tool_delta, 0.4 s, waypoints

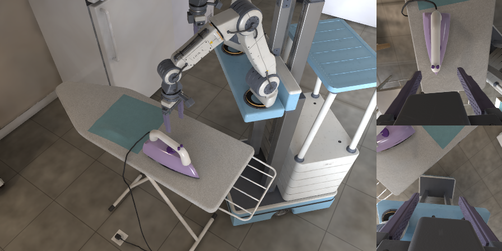R 20 758 1131, 0 100 0, -19 0 98, 80. L -77 897 813, 1 100 0, 56 -1 83, 72. Camera 2035, -2 75 66, 100 3 0

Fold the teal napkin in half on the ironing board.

R500500500 L534492567501500516497
